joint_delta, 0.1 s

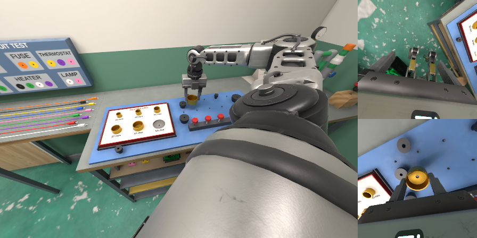R joints 57 93 -67 96 -90 80 -127, 342 -524 841, 0 -1 -100, -76 -64 0, 56. L joints 115 40 -86 111 116 -102 74, 360 136 1057, 0 0 -100, 0 -100 0, 110. Torso joints 341. Base. Head -53 46. Camera 88 -65 1215, 42 -56 -72, -80 -60 0

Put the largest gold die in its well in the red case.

R501464517569475523567490 B500500500 E500500
